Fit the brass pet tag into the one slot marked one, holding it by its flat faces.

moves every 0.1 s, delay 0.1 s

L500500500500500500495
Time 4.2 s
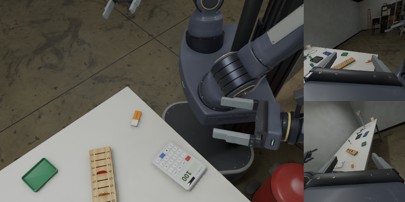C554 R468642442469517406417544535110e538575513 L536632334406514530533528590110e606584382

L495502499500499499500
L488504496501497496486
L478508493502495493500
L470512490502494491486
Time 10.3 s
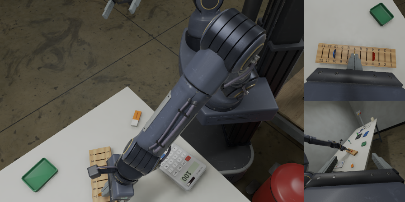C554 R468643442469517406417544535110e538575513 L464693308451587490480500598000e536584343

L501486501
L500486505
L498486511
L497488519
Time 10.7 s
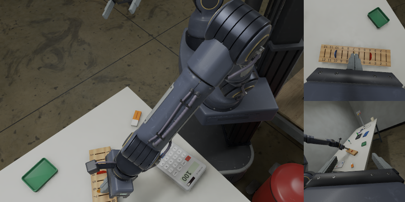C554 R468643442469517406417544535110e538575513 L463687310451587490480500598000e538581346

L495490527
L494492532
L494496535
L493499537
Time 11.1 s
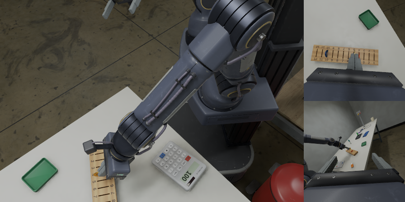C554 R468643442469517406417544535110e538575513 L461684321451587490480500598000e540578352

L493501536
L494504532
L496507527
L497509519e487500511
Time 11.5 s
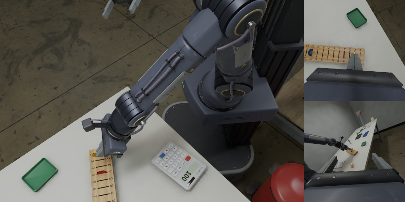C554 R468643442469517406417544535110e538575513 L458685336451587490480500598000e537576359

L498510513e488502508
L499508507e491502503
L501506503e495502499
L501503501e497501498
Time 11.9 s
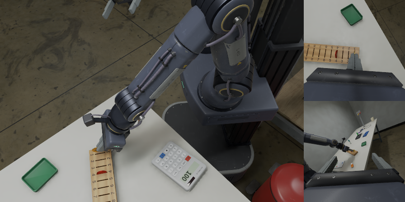C554 R468642442469517406417544535110e538576513 L457689341451587490480500598000e533577362

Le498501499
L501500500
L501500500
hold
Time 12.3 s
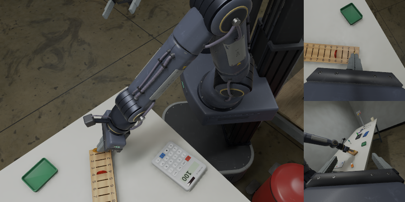C554 R468643442469517406417544535110e538575513 L457690341451587490480500598000e532577362

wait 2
L501500500
L502501500
L503502500
L502504500
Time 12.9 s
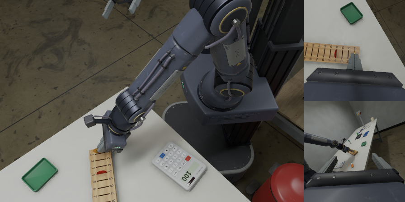C554 R468643442469517406417544535110e538575513 L457690341451587490480500598000e532577361

L501505500501500501500
L501505500
L501503500
L501503501
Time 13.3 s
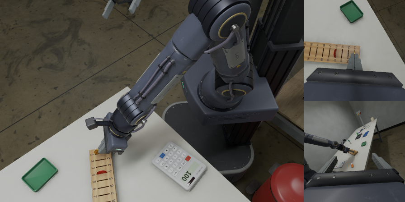C554 R468643442469517406417544535110e538575513 L458693341451587491480499598000e531578359

L500504501
L500504500
L501503500
hold
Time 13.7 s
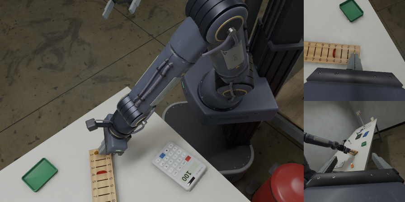C554 R468643442469517406417544535110e538575513 L457694341451587491480499598000e530579358

L501501501
hold
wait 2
L501500500500500500528
hold
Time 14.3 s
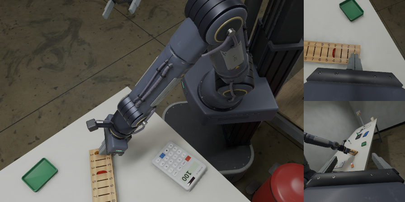C554 R468643442469517406417544535110e538575513 L458695341451587491480499598000e529579358

hold
hold
L500499500
hold
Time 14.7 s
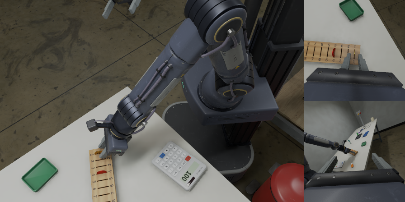C554 R468643442469517406417544535110e538575513 L458695341451587491480499598028e529579358

L501497500
L501493500
L503487501
L505479501
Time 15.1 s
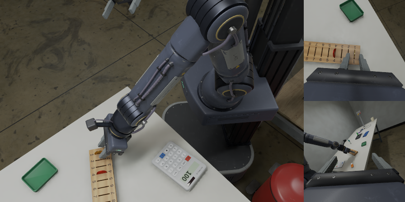C554 R468643442469517406417544535110e538575513 L458693341451587491480499598028e530579358

L508471502
L512464503
L515464503
L515470503e533492510
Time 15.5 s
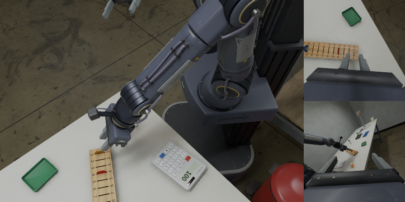C554 R468643442469517406417544535110e538575513 L462680342451586491480499598028e540574364

L513478502e525495508
L510483502e520497505
L508489501e514499502
L505493501e508499503
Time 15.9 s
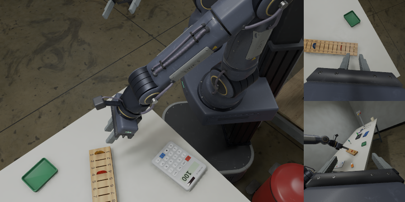C554 R468643442469517406417544535110e538575513 L466671342451586491480499598028e553572367

L503497501e503499504
hold
L501499500
hold
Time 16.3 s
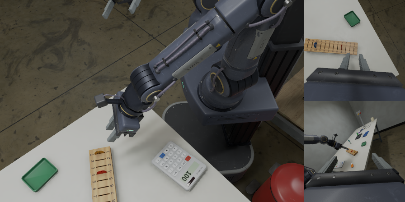C554 R468643442469517406417544535110e538576513 L467670343451587491480499598028e555571368

hold
hold
hold
hold
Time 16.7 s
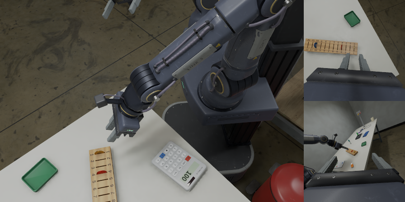C554 R468643442469517406417544535110e538576513 L467670343451587491480499598028e555571368

hold
hold
hold
hold
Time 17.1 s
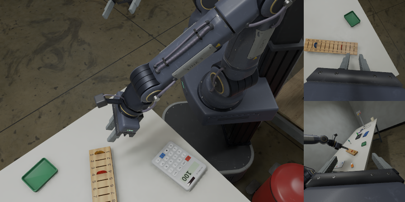C554 R468643442469517406417544535110e538576513 L467670343451587491480499598028e555571368

done
